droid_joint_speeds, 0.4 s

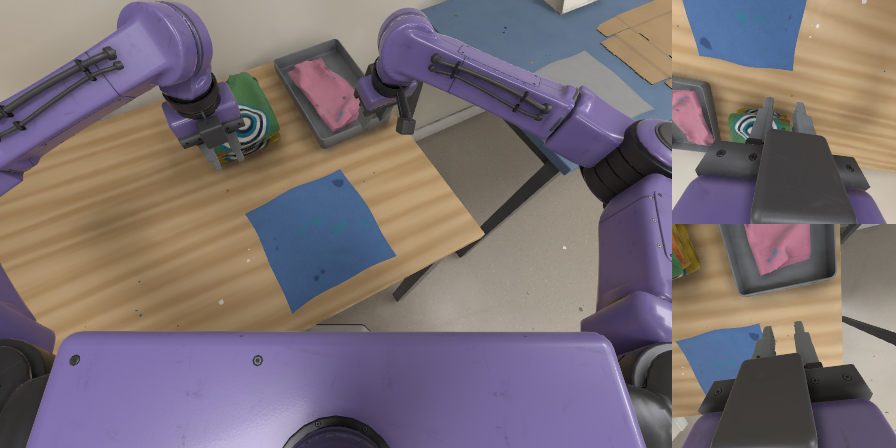R joints 79 31 99 91 -80 -94 61, 580 -74 144, 26 13 -96, 45 -89 0, 30. L joints 75 54 112 118 -47 -128 -45, 439 189 203, 0 0 -100, -46 89 0, 30. Torso joints 744. Base. Head 0 66. Camera 108 -1 656, 41 0 -91, 0 -100 0

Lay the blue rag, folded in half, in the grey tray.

[0.09, 0.21, -0.12, 0.51, 0.31, -0.25, 0.41, 0.68, 0.00, -0.01, 0.00, 0.00, 0.00, 0.00, 0.01, 0.68, 0.000, 0.000, 0.000, 0.000, 0.00, 0.00]
